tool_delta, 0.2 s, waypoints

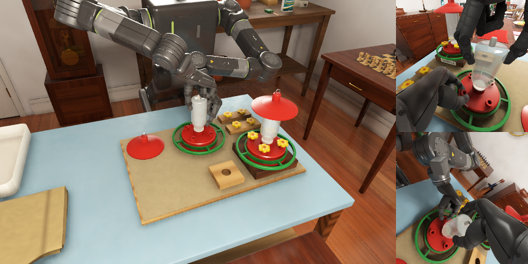R 7 447 729, 0 100 0, 81 0 58, 49, tips 14 13 124, 24 76 125, 6 78 125, -10 43 56, -22 42 51. L 26 550 773, -27 81 -51, -88 1 48, 3, tips 16 -35 124, 16 -60 126, 7 -45 62, -10 -43 56, -22 -42 51. Base. Camera 1405, 1 61 79, 100 -1 0

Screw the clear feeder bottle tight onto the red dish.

R499500500501499429512t500495500i500508500m500507500r500499506l500498504 L497500504499498500497t500486495i503515494m500500500r500500500l501501501 B500500500
